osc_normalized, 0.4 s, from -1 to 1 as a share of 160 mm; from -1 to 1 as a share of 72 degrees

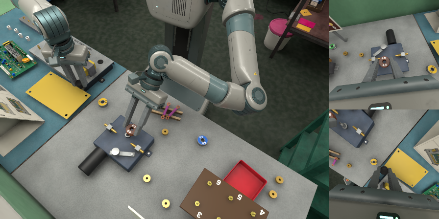R 623 -128 140, 0 0 -100, 37 -93 0, 27. L 681 127 106, 59 -11 -80, -19 -98 0, 40. Base. Camera 956 373 797, -48 -22 -85, -45 89 3

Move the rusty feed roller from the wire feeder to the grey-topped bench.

[-0.001, 0.004, 0.001, 0.000, 0.000, 0.000, 1.00, -0.101, 0.559, 0.017, -0.002, 0.000, 0.008, 1.00, 0.000, 0.000, 0.000]
